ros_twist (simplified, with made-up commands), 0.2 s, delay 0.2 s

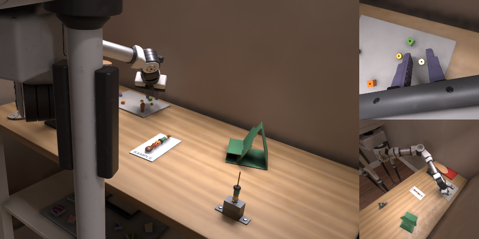R 962 20 46, 60 11 -79, 16 -99 -1, 25. Base. Camera -351 -400 572, 89 20 -41, 26 -96 9

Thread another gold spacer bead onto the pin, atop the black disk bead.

twist: {linear: {x: -0.004, y: 0.003, z: -0.050}, angular: {x: 0.00, y: 0.00, z: 0.00}}
gripper: {position: 0.025}
cmd_vel: {linear: {x: 0.000, y: 0.000}, angular: {z: 0.00}}
